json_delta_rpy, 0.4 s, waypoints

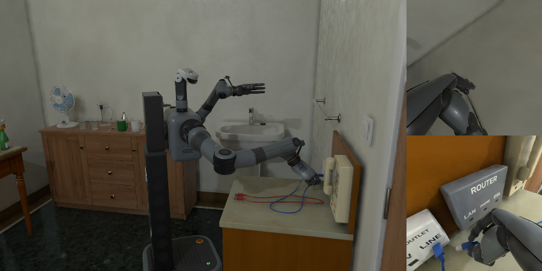R 600 -445 49, 59 24 -77, 11 -97 -22, 0, tips 15 36 123, 24 58 124, 6 45 64, -13 42 56. L 543 120 446, 58 -81 9, -81 -58 5, 96, tips 17 13 122, 29 -106 123, 6 -107 125, -18 -107 121. Base. Camera -222 -1670 661, 22 94 -26, 97 -23 -3

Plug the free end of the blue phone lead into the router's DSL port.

{"right": {"position": {"x": -20.4, "y": -11.1, "z": 14.5}, "rotation": {"roll": 15.5, "pitch": 1.1, "yaw": -8.7}, "thumb": {"thumb_x": 4.1, "thumb_y": 16.2, "thumb_z": -5.5}, "index": {"index_x": -1.0, "index_y": -15.6, "index_z": -6.4}, "middle": {"middle_x": 0.0, "middle_y": 0.1, "middle_z": 0.0}, "ring": {"ring_x": 0.1, "ring_y": 0.1, "ring_z": -0.1}}, "left": {"position": {"x": -0.3, "y": 0.5, "z": 0.1}}, "base": {"forward": 0.1, "left": 0.0, "turn_left": 0.0}}
